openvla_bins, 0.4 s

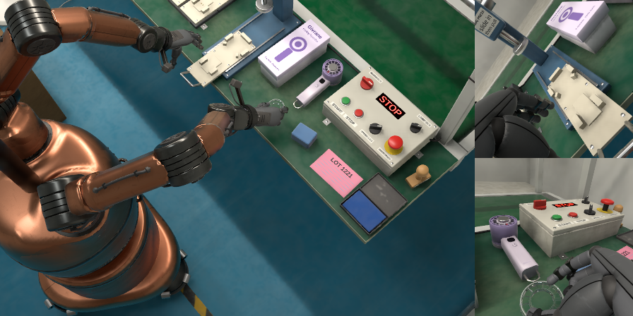R 106 -141 1633, 24 -30 92, 96 23 -18, 21, tips 13 15 104, 13 61 105, 5 36 57, -8 34 50. L -143 -286 1659, 6 39 92, -77 61 -21, 81, tips 13 10 103, 18 -89 104, 3 -89 105, -11 -90 102. Camera 1513, -6 -39 -92

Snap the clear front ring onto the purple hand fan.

138 114 114 128 128 128 57 128 128 128 128 128 128 128 128 128 128 128 128 128 128 128 128 128 128 255 128 128 128 128 128 128 128 128 128 128 128 128
